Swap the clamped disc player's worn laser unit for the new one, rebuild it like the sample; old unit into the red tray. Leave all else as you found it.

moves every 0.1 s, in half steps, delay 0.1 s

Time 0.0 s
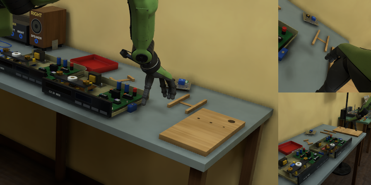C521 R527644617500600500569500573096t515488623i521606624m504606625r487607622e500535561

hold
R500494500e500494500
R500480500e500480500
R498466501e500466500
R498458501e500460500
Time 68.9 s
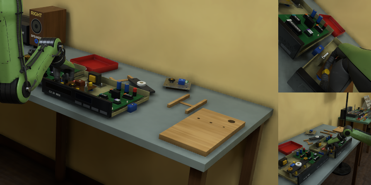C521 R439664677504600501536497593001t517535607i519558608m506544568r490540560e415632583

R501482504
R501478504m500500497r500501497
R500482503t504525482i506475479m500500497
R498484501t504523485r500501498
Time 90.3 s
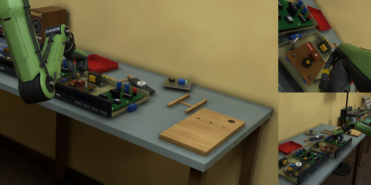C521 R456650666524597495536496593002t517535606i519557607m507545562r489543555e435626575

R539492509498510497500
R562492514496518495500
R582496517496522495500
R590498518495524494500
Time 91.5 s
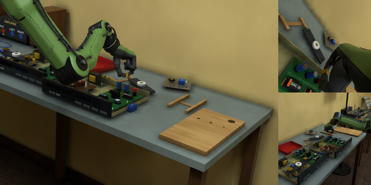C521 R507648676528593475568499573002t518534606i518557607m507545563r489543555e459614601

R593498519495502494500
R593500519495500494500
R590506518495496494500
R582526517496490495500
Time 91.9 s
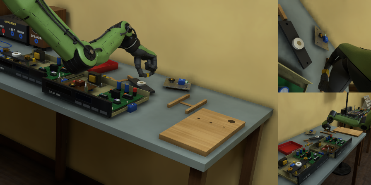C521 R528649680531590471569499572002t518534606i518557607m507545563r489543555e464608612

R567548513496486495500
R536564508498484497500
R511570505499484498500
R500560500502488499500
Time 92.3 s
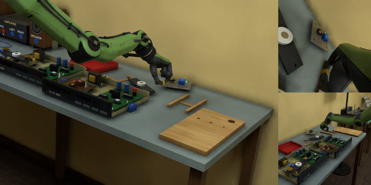C521 R540660683535589471562500578002t518534606i518557607m507545563r489543555e464605620

R497544500502492499500
R497534500500494500500
R498526501500494500500
R500518500
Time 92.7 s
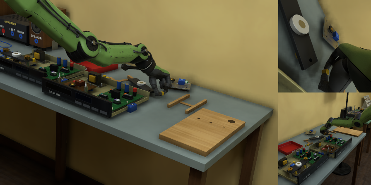C521 R540669683537589474558500582002t518534606i518557607m507545563r489543555e463605622

R500512500
R498506501500498500500
hold
hold
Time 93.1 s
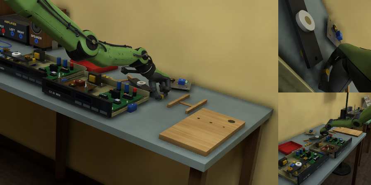C521 R540671683538589475556500583002t518534606i518557607m507545563r489543555e463605623

hold
Rt500504498i500497498
Rt501500500i500499500
Rt500498500i500501500
Rt500497500i500502500
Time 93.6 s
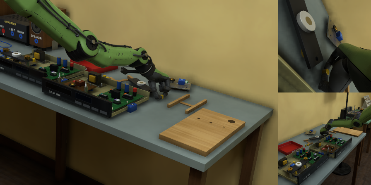C521 R540671683538589475556500583002t518534606i518558607m507545563r489543555e462605623

Rt500496500i500504500
Rt500494501i499507500m500499503r500499503
Rt500494501i499508501m500499506r500499505
Ri499507501r501499505
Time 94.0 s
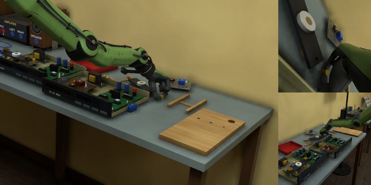C521 R539671683538589475556500583009t518530606i518562607m507545564r489543556e462605623

Rt500497500i499505501m499500506r501499505
Rm499499505r500499505
R502496499t500501500i500499500m500499505r500498505
R502486499499500498500t500505499i501496499m500500501r500499501
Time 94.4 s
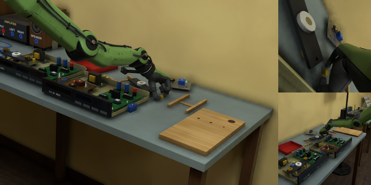C521 R539671683538589474556500583016t518525606i517568608m506544572r490541564e462605622

R500474500t500507498i501493498m500500497r500500497
R500462500499500496500t500507498i501493498r500500497
R500464500502506499500t500498501i500500501m500500502r500500502
R499478498505516506500t500496502i499504502m500500502
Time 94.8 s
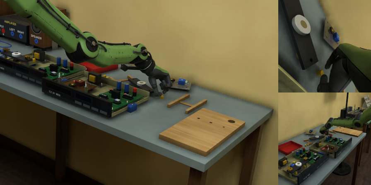C521 R540665683540588474557499582005t518532605i518562606m506543570r490540562e463606619

R497490500508522511500m500500502r500500503
R496494498508524511500m500500502
R496492498510524510500
R496492498510524510500
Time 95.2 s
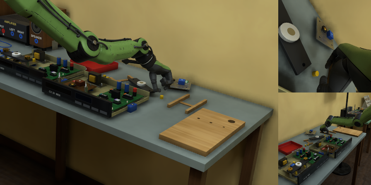C521 R539663683530592473568499574012t518528607i517566608m506543573r490540566e464605620

R496494498510524510500
R494494499511526509500
R496492501511526509500
R497492500511526509500
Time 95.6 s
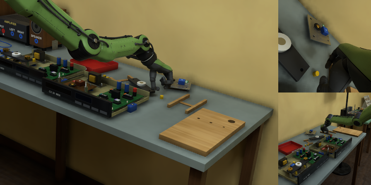C521 R537662683516596477582500557012t518528607i517566608m506543574r490540566e465603622

R496492498513526508500
R496494498514526505500
R496494498514526505500
R495494496512528506500
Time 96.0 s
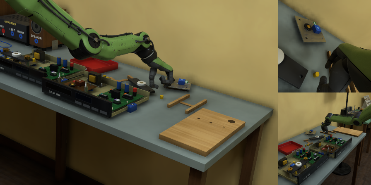C521 R536660683508598484591499542012t518528607i517566608m506543574r490540566e465603622

R496492498514528505500
R496492498515528504500
R496494498515526504500
R497494500512522503500
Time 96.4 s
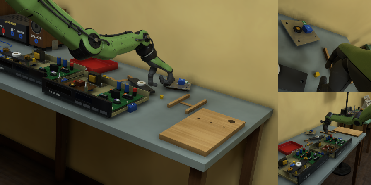C521 R535659682501600495598500519012t518528607i517566608m506543574r490540566e465603621

R497496500507514502500
hold
hold
hold
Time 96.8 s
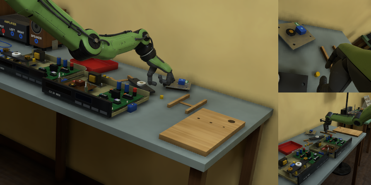C521 R535658683499600499599501511012t518528607i517566608m506543574r490540566e465603621

R500486500499500498500
R500470500
R498454501498500497500
R497446500498500497500
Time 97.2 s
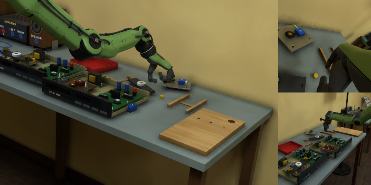C521 R535654683500600499599500511012t518528607i517566608m506543574r490540566e466603620

R497452500498500497500
R500466500
R500482500
hold
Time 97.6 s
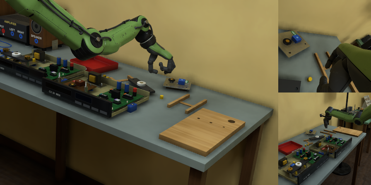C521 R535645683503600497599498511012t518528607i517566608m506543574r490540566e467602619

hold
R500500500
hold
Rt500498504i499504506
Rt500488513i497516514
Rt499473517i496529515
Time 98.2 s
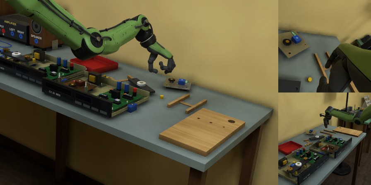C521 R534645683503600497599498511015t518526609i516569612m506543574r490540566e467602619

Rt499469512i499532508
Rt500474503
Rt498486499i502508499
Ri501502500
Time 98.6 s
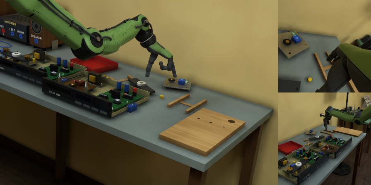C521 R534645683503600497599498511067t517492624i514605624m506543575r490540566e467602619

Rt499497499
R497498500500498500500t500507501i500496501
R482498499499494498500t500508501i500495501
R462500498498490497500i500495501
R442500498496484495500t500507502i500496501m500500499
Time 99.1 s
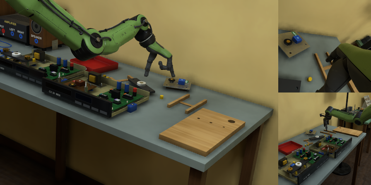C521 R532644683504600497599497513059t515495624i515597626m506543575r490540566e466604616

R429500497496480495500t499500500i500504499m500501500
R422502498498478497500t500507501i500501500m500500499
R417502499496478498500t500517500i500489501m500500497r500500497
R417502499497478500500t501529500i501475502
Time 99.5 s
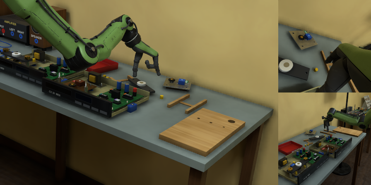C521 R519644682508600495596494526056t515499625i515595627m506544574r490540566e463610609

R418500500500478500500t501525499i501476501m500500497r500500497
R418500500500478500500t500482499i500515497m500500503r500500503
R419502497500478503500i499522497m500500502r500500503
R419502497500478503500i499521497m500500502
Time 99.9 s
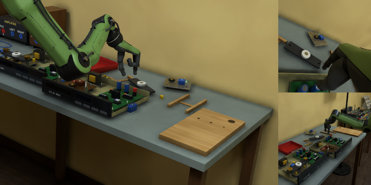C521 R501644681510599496590493542024t516521626i516576629m506543571r490540563e458616602

R420502499500478503500m500500501
R420502499501478504500
R417502499501478504500
R417502499499478506500
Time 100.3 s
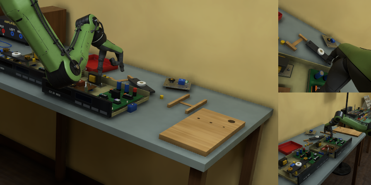C521 R483644680508600498582494557058t515497625i515597626m506543574r490540566e451621597

R419502497499478506500
R420500499500478507500
R420502499500478507500
R422512498500478507500
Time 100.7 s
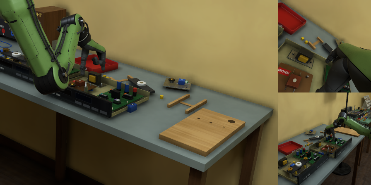C521 R466644679504600499571497570058t515497625i515597626m506543574r490540566e441626594

R432524498500478507500
R457538499501484504500
R484552502500492503500
R498552501501496502500
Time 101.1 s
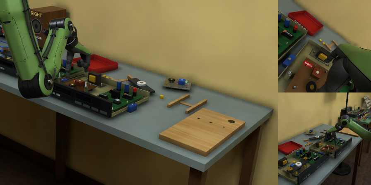C521 R452649679501600500560500580058t515497625i515597626m506543574r490540566e430630591

R500540500500496500500
R499528498
R498518501500498500500
R498510501
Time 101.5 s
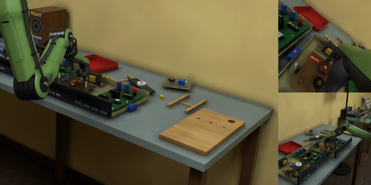C521 R452658679500600499557501582058t515497625i515597626m506543574r490540566e428630588

R500504500
hold
hold
Rt500503500i500497500
Rt500510500i500490500
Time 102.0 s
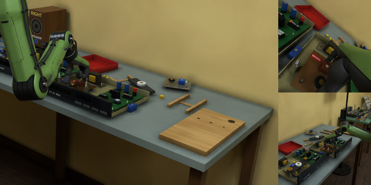C521 R452660679500600500557500582058t515497625i515597626m506543574r490540566e427630588

Rt500510500i500490500
Rt500510499i500491499
Rt500501500i500498500
Rt500510501i501489501m500500497r500500497
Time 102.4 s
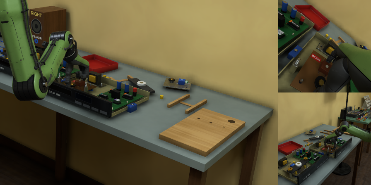C521 R452660679500600500557500582047t515505625i515589625m506543574r490540566e427630588

Rt500520500i501480500
Rm500500497r500500497
R500498500t501522498i501477498m500500497r500500497
R500492500m500500497
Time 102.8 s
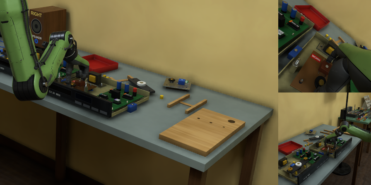C521 R452660679500600500557500582045t515506625i515588626m506543571r490540563e427630588

R498486501t502522498m500500497r500500497
R498478501m500500497r500501497
R500472500500500497500
R500460500m500500497r500501498
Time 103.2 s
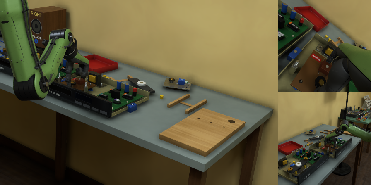C521 R452656679500600500557500582045t515506625i514588626m506544567r490541559e428630589

R502450506500502497500
R520444527499506498500m500501497r500501498
R538448552499508498500
R553468570500510500500
